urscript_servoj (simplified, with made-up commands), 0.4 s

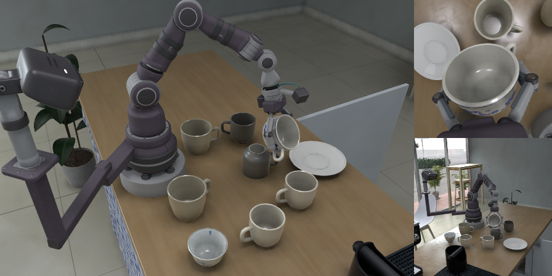R joints -38 28 -20 100 3 39 -144, 306 85 136, 29 -10 -95, -29 -96 1, 80. Camera 395 -651 654, -29 76 -58, 94 35 -1
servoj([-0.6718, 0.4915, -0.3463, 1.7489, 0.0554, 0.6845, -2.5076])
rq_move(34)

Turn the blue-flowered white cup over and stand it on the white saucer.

servoj([-0.8995, 0.8168, -0.3234, 1.5726, 0.3310, 0.3530, -2.3636])
rq_move(49)
